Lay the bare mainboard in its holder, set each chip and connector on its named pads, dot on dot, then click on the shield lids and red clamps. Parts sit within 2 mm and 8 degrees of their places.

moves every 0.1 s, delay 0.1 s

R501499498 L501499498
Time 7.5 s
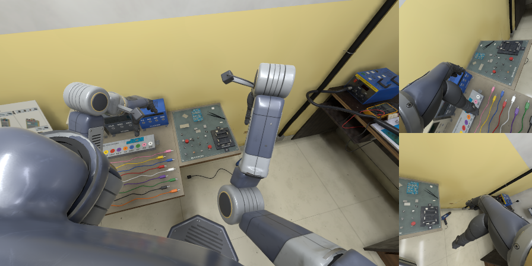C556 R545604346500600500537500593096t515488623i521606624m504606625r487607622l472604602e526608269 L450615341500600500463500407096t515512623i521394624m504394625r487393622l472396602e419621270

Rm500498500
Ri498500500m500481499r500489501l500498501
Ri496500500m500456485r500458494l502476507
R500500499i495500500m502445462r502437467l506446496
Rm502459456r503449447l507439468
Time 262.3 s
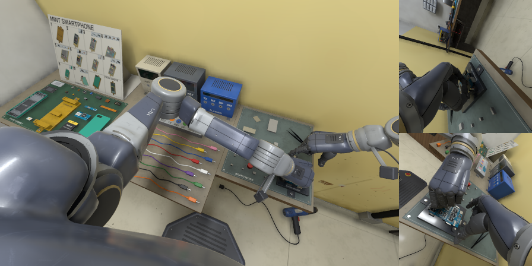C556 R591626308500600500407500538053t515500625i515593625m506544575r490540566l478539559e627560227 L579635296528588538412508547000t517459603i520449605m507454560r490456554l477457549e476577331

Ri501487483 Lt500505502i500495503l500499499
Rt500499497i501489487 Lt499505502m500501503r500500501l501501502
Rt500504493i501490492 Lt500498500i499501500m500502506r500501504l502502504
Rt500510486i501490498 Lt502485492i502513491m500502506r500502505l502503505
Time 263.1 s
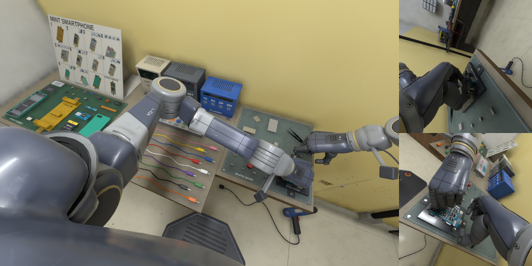C556 R591626308500600500407500538022t516517608i517566608m506543574r490540566l478539559e627560227 L579635296528588538412508547000t517459603i519449606m507455564r490457557l478459552e476577331

Rt501511499i500497500 Lr500502508
Rt501509500 Li500499501
Rt500500499i500496499m500500499 Lt500499501l500500501
Rt501506497i502489495m500500497r500500498l501500498 Lt500498500
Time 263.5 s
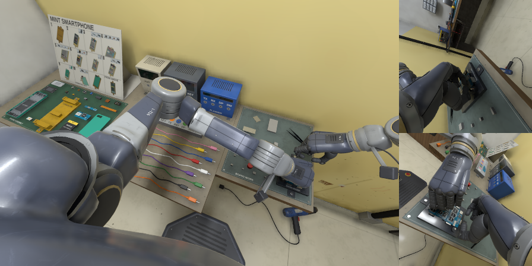C556 R591626308500600500407500538009t517529606i518563608m506543574r490540566l478539559e627560227 L579635296528588538412508547000t517462606i520446608m506457574r490460566l479461559e476577331

Rt500501500i500501500m500501500r500501500l501500500 Lt500497500
Rt500502501i499504501m500500501r500500501l500500501 Lt500501500i499497500
Rm500500502r500500501 Lt501492495i501507495m500500498r500500498l500500499
R499499499500501500500 Lt503483488i503515488m501500497r500500497l501500497
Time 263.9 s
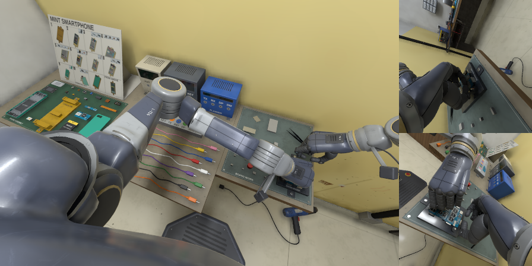C556 R591626308500600500407500538007t517531606i518562607m506544574r490540566l479539559e627560227 L579635296528588538412508547000t517460606i519445607m506457574r490460566l478461560e476577331

R500501497501507501500 Lt504477482i505520483m501500497
R502503495502514503500 Lt504482486i504515488m500500497r500500497l501499497
R502506494502517504500 Lt503487490i503512492m500500497r500500497l501499497
R502509494502516503500e499504478 Lt502491494i502508495m500500497r500500497
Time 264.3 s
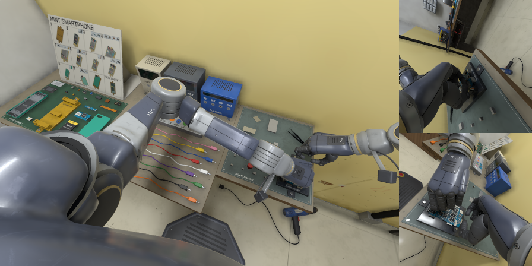C556 R592627307497600502414496551008t517531606i518563607m506543574r490540566l478539560e627562220 L579635296528588538412508547000t517458604i519447605m506456570r490460563l479461556e476577331

R500511496501510501500 Lt501496497i501503498m500500497r500500497l500500498
R499510498 Lt501501499i501499500m500500497r500499497l500500498
R499507500 Lt500504501i500496502m500500497l500500498
R500504500 Lm500500497r500499498l500499498
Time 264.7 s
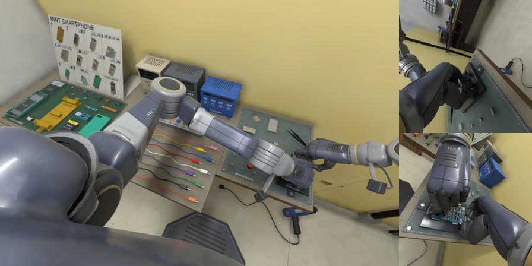C556 R592632306495600504421494561008t517531606i518563607m506543574r490540566l478539560e627564217 L579635296528588538412508547000t518459604i520447606m507456567r490460559l479460553e476577331

R499502499 Lt500498498i500502499m500499499r500498500l500499500
Lt502486491i502513491m500500501r500499501l500499501
Lt504478484i505520484m500500501r500499500
Lt504481487i504517487m500499498r500499498l500499499
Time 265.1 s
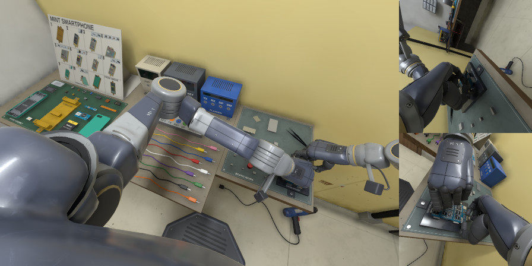C556 R593632306495600504421494561008t517531606i518563607m506543574r490540566l478539560e627564217 L579635296528588538412508547000t517458603i520447605m507456566r490458559l478459553e476577331

Lt503486491i503514491m500500497l500499498
Lt502490494i503510494m500500497r499499498
Lt502495496i502506496m500499497r499499498l500499498
Lt501499499i501501499m500499497r500499498
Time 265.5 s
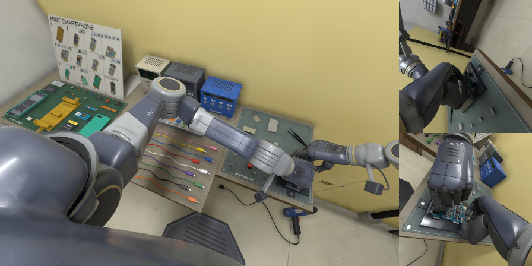C556 R593632306495600504421494560008t517531606i518563607m506543574r490540566l478539560e627564217 L579635296528588538412508547000t517457603i519447606m507455562r490457556l478458551e476577331

Lt500504501i500497501r500499498l500499498
R499503500 Lt499504502i498496502m500500501r500500499l500501500
R499506500 Lm500501504r500501502l501502502
R498506499 Lt501492495i501508495m500501506r500502504l501502504
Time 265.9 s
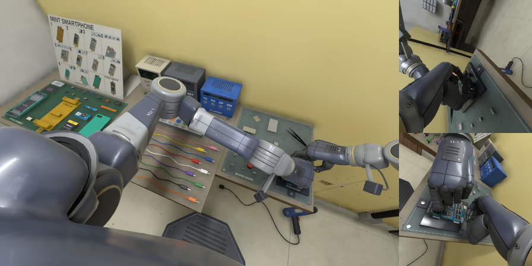C556 R593634306495600504421494561008t517531606i518563607m506543574r490540566l478539560e627565217 L579635296528588538412508547000t517461605i519444607m507455562r490457555l478458550e476577331

R498505499 Lt503482487i504518487
R499503499 Lt504478483i505521483m500500501r500500501l501500501
R499502500 Lt503483489i504515489m500500497r500499497l500499498
Lt502487492i503512492r500499497
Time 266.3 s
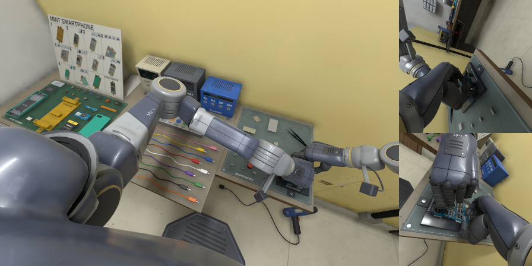C556 R593636306495600504421494560008t517531606i518563607m506543574r490540566l478539560e627567217 L579635296528588538412508547000t517458603i519448605m507456565r490458557l478459552e476577331

Lt502492495i502508495m500500497l500499498
Lt501497498i501504498m500499497r500499498l500499498
R499499499 Lt501502500i501499500r500499498
Lt500505502i500496502m500499499
Lm500500502r500500502l501501502
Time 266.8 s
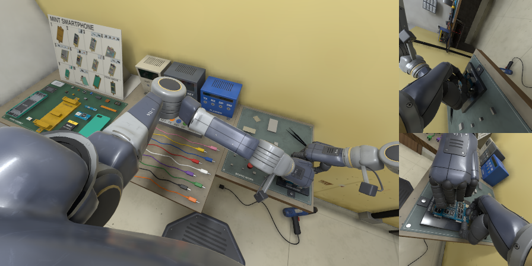C556 R593636306495600504421494560008t517531606i518563607m506543574r490540566l478539560e627567217 L579635296528588538412508547000t518459603i520447606m507455561r490456554l478457549e476577331

Lt500499499i500502499m500501505r500501504l501502504
Lt502487492i502513492m500501505r500502505
Lt504478484i505520484r500501502
Lt504480486m500499499r499499499l500499499
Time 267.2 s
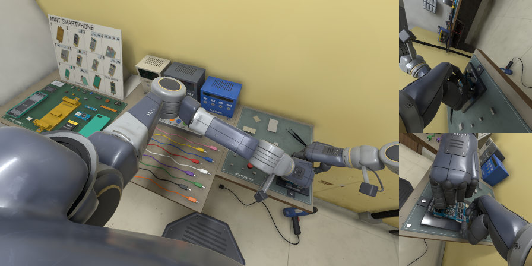C556 R593636306495600504421494560008t517531606i518563607m506543574r490540566l478539560e627567217 L579635296528588538412508547000t518459603i520448605m507456565r490458559l478459553e476577331

Lt503485490i504514490m500500497r499499497l500499498
R499500500 Lt500504503i500497503m500501506r500502505l501501504
Li500496503m499501510r500503509l501502508
Lt500504501i500496501m499500508r500502507l501502506
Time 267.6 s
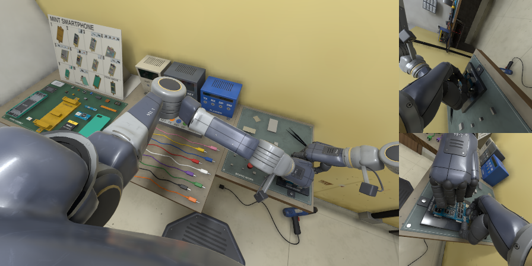C556 R593636306495600504421494560007t517531606i518563607m506543574r490540566l478539560e627567217 L579635296528588538412508547000t517459604i519447607m507457567r490459560l479460554e476577331

Lt501498498i501502498m500500501r500500501l500500501
Lt502486491i502512491m500500497r500499498l500500498
Lt503478485i504520485r500500497l500500497
R499500499499500499500 Lt503481486m500500497r500500497l501499498
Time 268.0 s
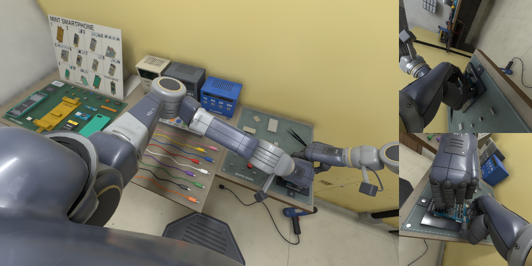C556 R593636306495600504421494560007t517531606i518563607m506543574r490540566l478539560e627567217 L579635296528588538412508547000t518458603i520448605m506457571r490460563l479461557e476577331

R498500500498500497500 Lt503485490i503514490m500500497r500500497l501499498
R498500500 Lt502489493i503510493m500500497r500500497l501499498
Lt502494496i502506496m500500497r500499497l500500498
Lt501499499i501502499m500500497l500500498
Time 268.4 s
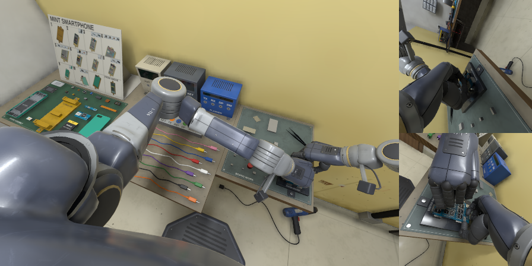C556 R592636306498600502420497561007t517531606i518563607m506543574r490540566l478539560e627565218 L579635296528588538412508547000t517458603i519448606m506456567r490460560l479460554e477577331

Lt500503501i500497501m500500497r500499497l500500498
Ri500500501 Lt499504502i497496502m500500497l500499498
Li499497501m500499499r500499499l500499499
Lt501492495i501508495m500499502r500499502l500500501
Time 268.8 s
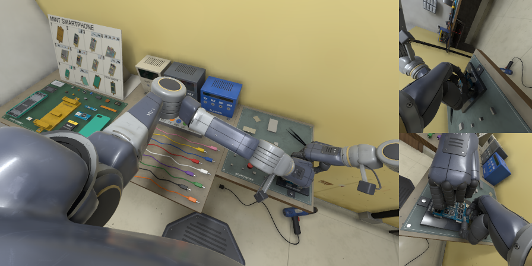C556 R592636306498600502420497561007t517531606i518563608m506543574r490540566l478539560e627565218 L579635296528588538412508547000t518461605i520445607m506456563r490459557l478459552e477577331

Lt503482488i504517488
Rt500505500i500495500 Lt504478483i504520484m500500501r500499500
Lt503483488i503515490m500500497r500499497l500499498
Ri500495500 Lt503487491i503511493
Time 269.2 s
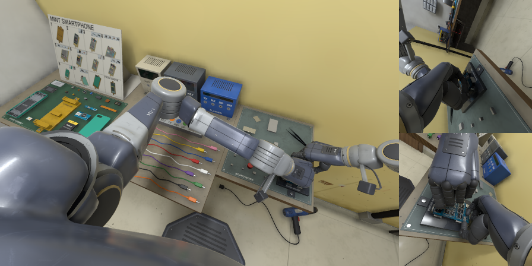C556 R593636306498600502420497561004t517533606i518561608m506543574r490540566l478539560e627565218 L579635296528588538412508547000t517458604i520448605m506456565r490457558l478459553e477577331

Rt500499500i500499500 Lt502491494i502508495
Rt501500498i501497498m500500499r500500498l501500499 Lt501496497i501503498m500499497r499499498l500499498
Rt501501498m500500497r500500497l501500497 Lt500501500i500499501r499499498
Rt500502499i500496499r500500497 Lt500504501i500496502
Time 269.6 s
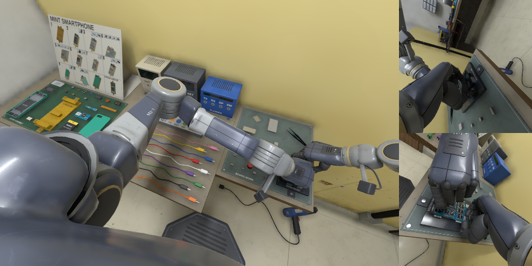C556 R593636306498600502420497561004t518533606i518560608m506543574r490540565l479539559e627565218 L579635296528588538412508547000t518459604i520448605m506455561r490457555l478458550e477577331

R499499499t500503499i500497499m500500497r500500497l500500497 Lt501493496i501505497m500501503r500501502l501501502
R499498499m500500497r500500497l500500498 Lt503483488i504515489m500501504r500501503l501501503
R499497500m500500497r500500497l500500498 Lt504478484i505520484
R499495500t500502499i500498499m500500497r500501498l500501498 Lm500500501l500500501
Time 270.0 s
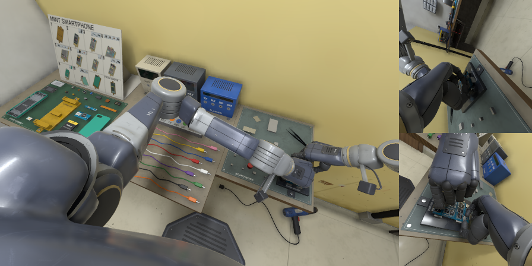C556 R593636306498600502420497561004t518533606i518560608m506543570r490540562l479539556e627565218 L579635296528588538412508547000t517459604i520448605m506456563r490457557l478458551e476577331

R499495499 Lt504479484i505519486r500500499l500500499
R499496499 Lt504478484m500499499
Lt503482487i504516488m500499497r500499498l500499498
Lt503485490i503513491r500499498l500499498
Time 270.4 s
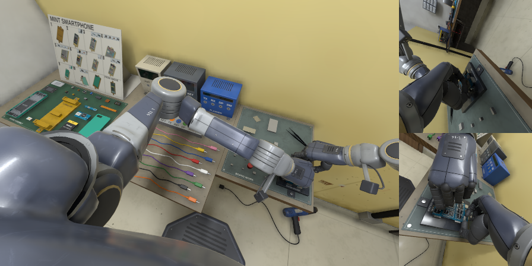C556 R593634306498600502420497561004t518533606i518560608m506543567r490541560l478540554e627564218 L579635296528588538412508547000t517458605i519448606m506455563r490457556l478458551e476577331

Lt502490493i502510494m500499497r500499498
Lt501494496i501505497m500499498r500499498l500499498
R498499500 Lt501499499i501501500m500499498r500499498
R498499501500499499500 Lt500502500i500498501m500500501r500499500l501500500
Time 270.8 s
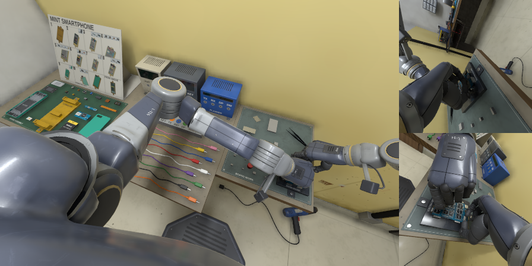C556 R593634306498600502420497561004t518533606i518560608m506543567r490541560l478540554e627564218 L579635296528588538412508547000t517459605i520448606m506454559r490456554l477457548e476577331

R497499502499498499500 Lm500501504r500501503l501502503
R497499504499497499500e501494511 Lm500502506r500502504l501502504
R496499505499496498500e501494513 Lt501496498i501504498m500502506r500502505l501502505
R496500505499496498500 Lt503485491i503513491
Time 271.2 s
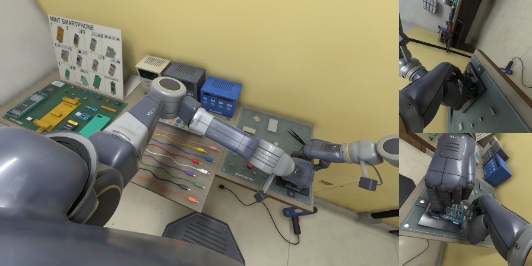C556 R592634307500600500418500557004t518533606i518560608m506543567r490541560l478540554e627562222 L579635296528588538412508547000t517460605i520447607m506456565r490458558l478459552e476577331

R496500504499496498500 Lt504478484i504520484m500500501r500500501l501500501
R497499503 Lt504481487i504517487m500500497r500499497l500499498
Lt503487491i503512491r500499497
R498500500500499500500 Lt502491494i502508494m500500497l500499498
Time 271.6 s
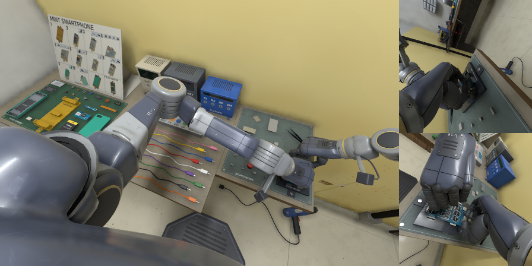C556 R591634309502600499416502554004t518533606i518560608m506543567r490541560l478540554e627562225 L579634296528588538412508547000t517458604i519448606m506456564r490457557l478459552e476577331

Lt501496497i501504497m500499497r499499498l500499498
Lt501501500i501499500r499499498
Lt500504501i500497501m500499499
Lm500500502r500500501l501501501
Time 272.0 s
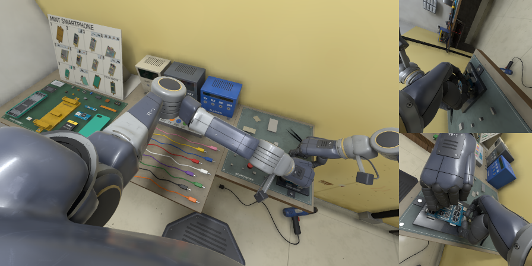C556 R591634309501600499415502553004t518533606i518560608m506543567r490541560l478540554e627562225 L579634296528588538412508547000t518460604i520447606m506455561r489457555l478458550e476577331

Lm500501504r500501503l501501503
Lt502490494i502510494m500501505r500502504l501502504
R500500500 Lt503480487i504518487l501501502
Lt504477483i505520484m500499500r500500499
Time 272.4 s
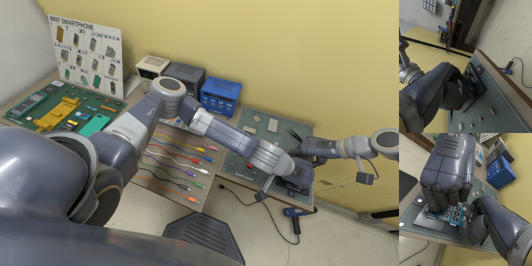C556 R591635309501600499415502553004t518533606i518560608m506543567r490541560l478540554e627563226 L579634296528588538412508547000t518459604i520449605m506456566r490458559l478460553e476577331

R499500499 Lt503481487i504515489m500500497l500499498
R499500499 Lt502486490i503512492m500500497r500499497
Lt502490493i503508495m500500497l500499498
Lt501495496i502504497m500499497r500499498l500499498
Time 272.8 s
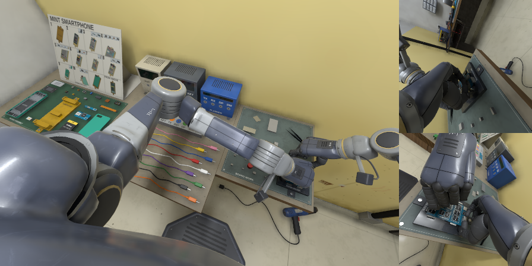C556 R591635309501600499415502553004t518533606i518560608m506543567r490541560l478540554e627563225 L579634296528588538412508547000t518459604i519448606m507456563r490458556l478459551e476577331

Lt500500499i501500500r500499498l500499498
Lt500503501i500497502m500499498
Lt500503501m500500502r500500501l501500501
R499500500 Lm500501505r500501503l501501503
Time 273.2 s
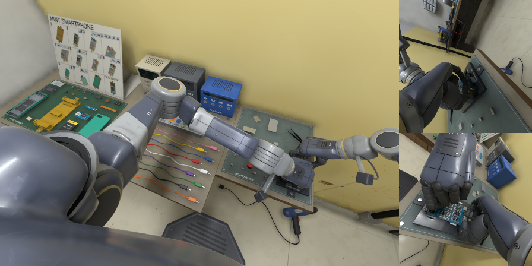C556 R591635309501600499415502553004t518533606i518560608m506543567r490541560l478540554e627563225 L579634296528588538412508547000t518461605i520446607m507455561r490457555l478458550e476577331

Lt501491495i501508495m500501506r500501504l501502504
R499500499 Lt503481487i504517487r500501503
Lt504477483i505520483m499500500r500500501l501500500
Lt503482488i504516488m500500497r500499497l500499498
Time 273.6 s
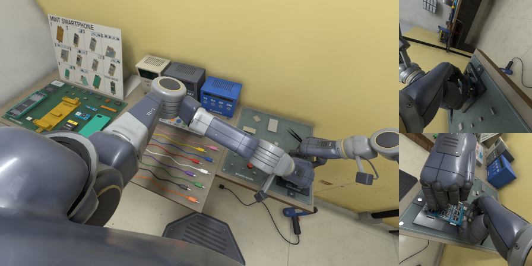C556 R591635309501600499415502553003t518533606i518560608m506543567r490541560l478540554e627563225 L579634296528588538412508547000t518458603i519448606m506456566r490458559l479460553e477577331

Lt503487491i504512491r500499497
Rt500501500i500499500 Lt502492494i503508494m500500497l500499498
Rt501500500i500499500 Lt501496497i502504497m500499497r500499498l500499498
Rt500498500i500502500 Lt500501500i501500500r500499498
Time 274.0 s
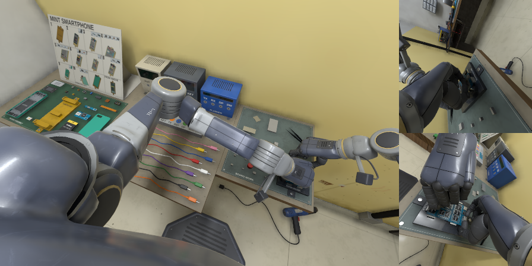C556 R591635309501600499415502553003t518533606i518560608m506543567r490541560l478540554e627563225 L579634296528588538412508547000t517458603i519448606m506455562r490457556l478458550e477577331

Rt500497500 Lt500504501i500497501
Li499497501m500500502r500501501l500501501
Ri500501500 Lm500501504r500501503l501501503
Lt502491495i502508495m500501505r500502504l501502504
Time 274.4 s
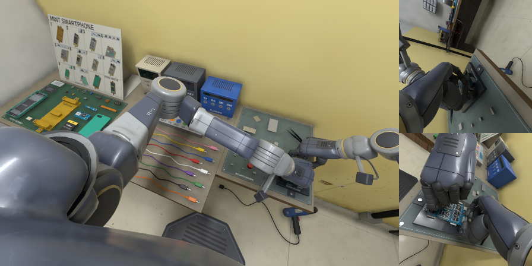C556 R591635309501600499415502553006t518532605i518562608m506543567r490541560l478540554e627563225 L579634296528588538412508547000t517462604i520445607m506455563r490457556l478459551e477577331

Lt503481488i504518488l501501503
Rt500498501 Lt504477484i503521484m500500501r499500500l500500501
Lt503482488i501515489m500500497r500499497l500499498
Rt500498502 Lt504487491i503512491
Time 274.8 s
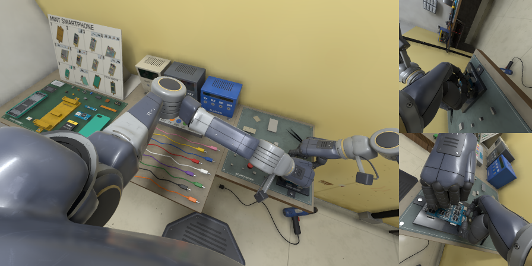C556 R591635309502600499415502553006t518531605i518562608m506543567r490541560l478540554e627563225 L579634296528588538412508547000t516458604i520448606m506456565r490458558l478459553e477577331

Rt500498502 Lt503491494i502508494l500499498
R499499500 L499499499t502496497i502504497m500499497r499499498l500499498
R499497500t500497501 L499497499t502501500i501499500r499499498
R500494499 L499494499t501504501i500497502l500499499
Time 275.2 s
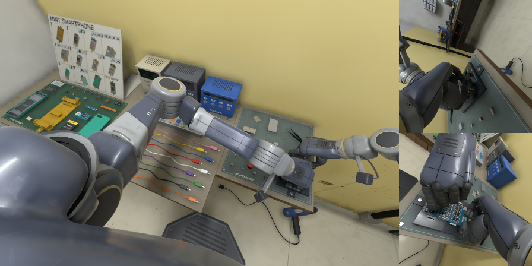C556 R591635309502600499415502553008t518530607i518562608m506543567r490541560l478540554e627563226 L579634296528588538412508547000t517458603i521448606m506455561r490457555l478458550e477577331

R499493499t500499500i500501500m500500501r500500501l500500501 L499491500i499497502m500500502r500500501l501501501
R498493499t500502500m500500504r500500502l500499502 L498486500m500501504r500501503l501501503
R497493500500498500500m500500505l501498503 L493480498t501491495i501508494m500501506r500501505l501502504
R497492500500496500500m500500505r500500502l501499504 L485474494499498500500t503481488i503518487m500501504r500501503e493485505
